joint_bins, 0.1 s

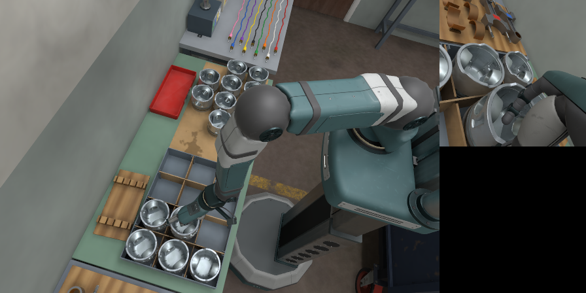R joints -31 76 108 -40 -6, 446 241 117, 1 -7 -100, 81 58 -3, 60, tips 16 9 125, 20 50 120, 5 117 123. Torso joints 959. Base. Camera 391 491 1069, 3 -51 -86, -96 -27 12

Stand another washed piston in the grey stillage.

128 134 122 127 128 119 128 128 128 128 128 128 128 128 128 128 128 128 128
